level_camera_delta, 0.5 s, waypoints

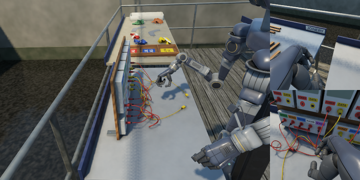R 168 664 1089, -6 86 -51, -100 -4 7, 8, tips 18 30 106, 18 64 108, 6 43 74, -10 40 66, -21 39 59. L 210 567 465, -39 79 48, 80 3 60, 15, tips 17 -26 106, 17 -68 108, 7 -44 74, -10 -40 66, -22 -39 60. Base. Camera 809, -2 53 85, 100 3 0

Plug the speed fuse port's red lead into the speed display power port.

R429522489500501500500t500500500i499500499m500500500r500500500l500500499 L500500500500500500501t500500500m500500500r500500500l500500500
